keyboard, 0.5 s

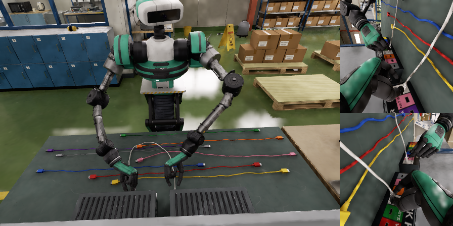R -201 750 452, 3 71 -71, 100 -1 3, 0, tips 17 36 124, 16 56 125, 7 45 63, -10 43 56, -22 42 51. L -6 730 477, 1 70 -71, 100 -1 1, 11, tips 16 -28 124, 15 -65 125, 7 -43 74, -10 -40 66, -21 -39 60. Base. Camera 795, -2 59 81, 100 3 0

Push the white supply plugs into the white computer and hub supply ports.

R> a1 s4
